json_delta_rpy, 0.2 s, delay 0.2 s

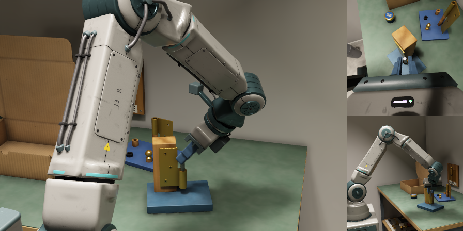R 546 26 983, 9 62 -78, 99 -14 0, 17. Base. Camera -394 -332 1494, 86 35 -38, 37 -93 -1

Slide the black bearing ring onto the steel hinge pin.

{"arm": {"position": {"x": -1.7, "y": -11.5, "z": 18.5}, "rotation": {"roll": 0.0, "pitch": 0.0, "yaw": -0.2}}}
